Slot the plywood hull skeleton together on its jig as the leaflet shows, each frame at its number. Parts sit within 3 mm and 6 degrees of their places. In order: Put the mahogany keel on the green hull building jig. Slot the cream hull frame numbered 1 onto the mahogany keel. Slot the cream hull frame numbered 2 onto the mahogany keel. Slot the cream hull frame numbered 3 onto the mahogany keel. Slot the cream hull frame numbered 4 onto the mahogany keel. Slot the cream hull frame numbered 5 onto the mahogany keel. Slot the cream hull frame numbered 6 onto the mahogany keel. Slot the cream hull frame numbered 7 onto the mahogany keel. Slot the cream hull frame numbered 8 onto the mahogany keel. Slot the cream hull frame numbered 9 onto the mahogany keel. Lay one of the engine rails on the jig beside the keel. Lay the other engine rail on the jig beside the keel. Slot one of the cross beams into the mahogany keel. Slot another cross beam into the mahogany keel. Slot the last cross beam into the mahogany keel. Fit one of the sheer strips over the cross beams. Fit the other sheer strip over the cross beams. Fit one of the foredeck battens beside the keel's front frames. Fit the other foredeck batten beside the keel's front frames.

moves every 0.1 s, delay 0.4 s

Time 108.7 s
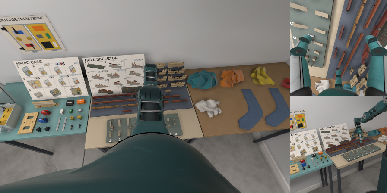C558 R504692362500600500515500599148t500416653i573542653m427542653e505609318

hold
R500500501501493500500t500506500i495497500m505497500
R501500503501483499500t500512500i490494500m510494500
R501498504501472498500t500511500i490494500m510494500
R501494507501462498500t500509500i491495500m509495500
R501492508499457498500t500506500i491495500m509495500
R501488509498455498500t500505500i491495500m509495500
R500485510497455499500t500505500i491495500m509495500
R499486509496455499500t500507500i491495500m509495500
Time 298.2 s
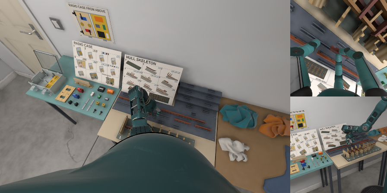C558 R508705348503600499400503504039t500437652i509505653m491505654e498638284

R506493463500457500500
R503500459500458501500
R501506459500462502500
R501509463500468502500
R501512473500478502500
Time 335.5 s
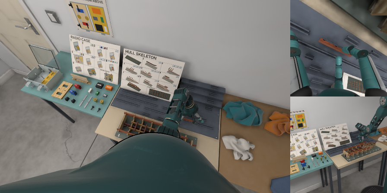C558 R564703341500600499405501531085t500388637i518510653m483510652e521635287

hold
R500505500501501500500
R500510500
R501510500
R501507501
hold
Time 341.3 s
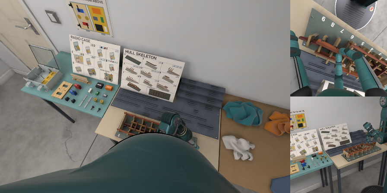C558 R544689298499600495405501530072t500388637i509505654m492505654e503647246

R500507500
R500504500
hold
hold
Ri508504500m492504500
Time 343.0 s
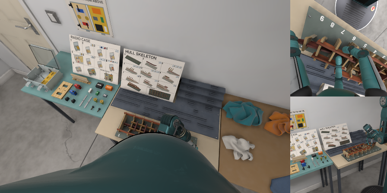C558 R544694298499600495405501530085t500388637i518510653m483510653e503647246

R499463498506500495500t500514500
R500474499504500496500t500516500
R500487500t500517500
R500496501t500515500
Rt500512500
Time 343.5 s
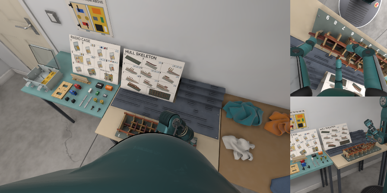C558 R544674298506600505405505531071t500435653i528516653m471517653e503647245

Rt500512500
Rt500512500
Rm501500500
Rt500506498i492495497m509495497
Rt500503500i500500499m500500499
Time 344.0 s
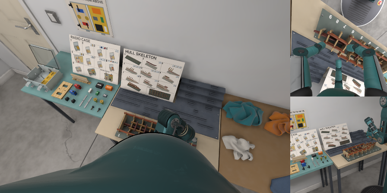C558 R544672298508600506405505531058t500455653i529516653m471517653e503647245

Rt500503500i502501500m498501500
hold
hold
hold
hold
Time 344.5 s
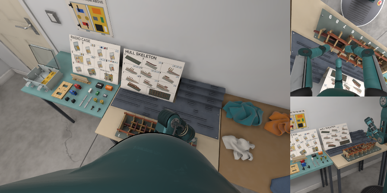C558 R544672298508600506405505531048t500465652i527515652m473515652e503647245

hold
hold
hold
hold
hold
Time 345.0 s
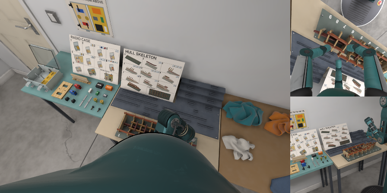C558 R544672298508600506405505531050t500467652i529517652m471517652e503647245

hold
hold
hold
hold
hold
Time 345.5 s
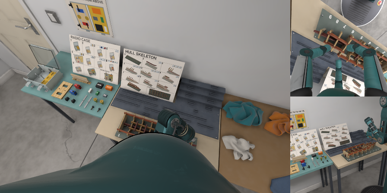C558 R544672298508600506405505531050t500467652i529517652m471517652e503647245

done
